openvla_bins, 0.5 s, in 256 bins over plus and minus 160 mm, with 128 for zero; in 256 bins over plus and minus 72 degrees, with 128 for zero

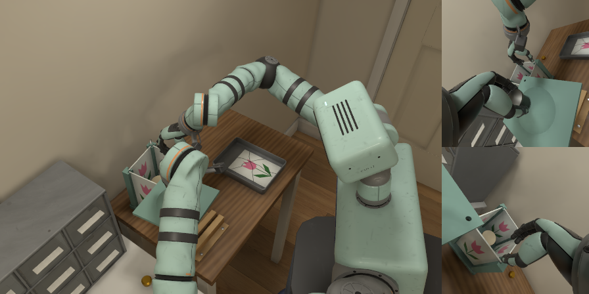R -127 15 1071, 3 65 76, -95 -22 23, 35, tips 12 16 105, 19 64 105, 5 63 105. L -107 93 909, 0 69 72, 53 61 -58, 25, tips 13 -20 105, 18 -58 106, 3 -57 107. Base. Camera 990, 0 -69 -72

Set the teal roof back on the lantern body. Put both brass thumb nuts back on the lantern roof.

135 65 187 124 103 103 121 128 128 128 129 127 128 128 128 128 95 66 188 130 127 129 32 128 128 128 128 128 128 128 128 128 128 128 128
